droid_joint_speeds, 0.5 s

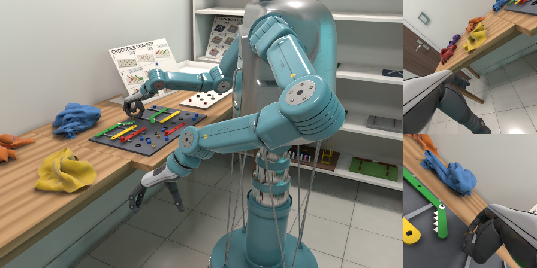R joints 31 19 -29 89 -5 -72 51, 577 -247 16, 10 -4 -99, 92 -38 10, 0, tips 18 35 106, 19 53 108, 6 43 73. L joints -41 74 9 124 23 -38 56, 348 400 28, 0 0 -100, -100 0 0, 96, tips 15 12 123, 21 -106 124, 4 -106 125. Torso joints 309. Base. Camera 185 1133 569, 6 -91 -41, -100 -7 0

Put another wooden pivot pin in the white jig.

[-0.03, 0.10, 0.09, 0.31, 0.09, -0.24, -0.07, 1.00, 0.000, 0.005, -0.001, 0.000, -0.002, -0.001, 0.000, 0.000, -0.007, 0.00, 0.00, 0.00, 0.00, 0.00, 0.00, 0.00, 0.00, 0.000, 0.000, 0.000, 0.000, 0.000, 0.000, 0.000, 0.000, 0.000, 0.000, 0.000, 0.000, 0.000]
